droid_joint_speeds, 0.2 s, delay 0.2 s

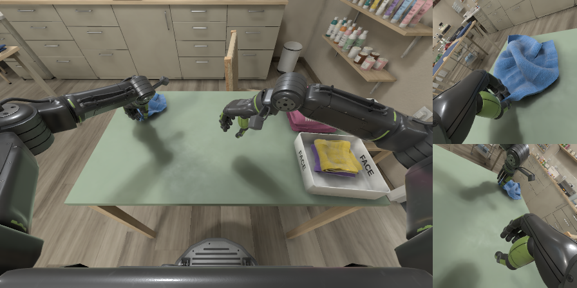R joints 76 43 -75 114 71 -59 18, 464 -52 123, 4 7 -100, 60 80 8, 30, tips 15 24 124, 21 69 125, 4 69 125, -12 70 122, -28 72 110. L joints 85 35 -100 71 49 -78 97, 638 315 31, 3 5 -100, -63 -77 -6, 2, tips 16 -41 123, 21 -58 125, 4 -58 124, -12 -54 122, -28 -56 109. Torso joints 361. Base. Head 0 52. Camera 99 0 522, 61 0 -79, 0 -100 0

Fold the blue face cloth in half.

[0.00, 0.00, 0.00, 0.00, 0.00, 0.00, 0.00, 0.69, 0.000, 0.000, 0.000, 0.000, 0.000, 0.000, 0.000, 0.000, 0.000, 0.000, 0.000, 0.000, 0.000, 0.000, 0.000, 0.01, 0.01, 0.00, 0.03, -0.03, -0.02, 0.03, 1.00, 0.003, -0.005, 0.001, -0.001, 0.005, -0.003, 0.000, 0.000, 0.000, 0.000, 0.000, 0.000, 0.000, 0.000, 0.000, 0.000, 0.000, 0.000, 0.00, 0.00, 0.00]
